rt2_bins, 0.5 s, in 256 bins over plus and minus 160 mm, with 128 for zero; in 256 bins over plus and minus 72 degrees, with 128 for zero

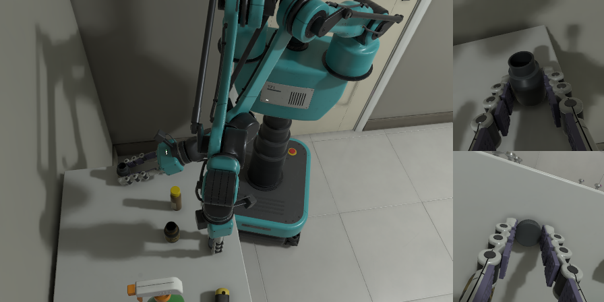R 721 -143 27, 0 -1 -100, 91 41 0, 29. L 569 -422 21, 31 -87 -37, -94 -33 0, 33. Camera 1112 -101 934, -59 -5 -80, -17 98 6

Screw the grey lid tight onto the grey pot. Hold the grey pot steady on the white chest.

0 133 81 185 128 128 141 254 128 127 128 128 128 128 203
